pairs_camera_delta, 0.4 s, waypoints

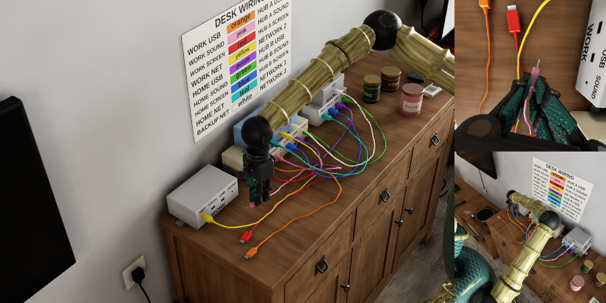R 95 130 1680, 7 79 61, -56 -48 68, 10. Camera 1211, -6 -78 -62

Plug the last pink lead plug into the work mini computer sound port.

position x=-5 y=-8 z=-3 rotation rx=+2.2 ry=+27.4 rz=+21.5 grip=-10
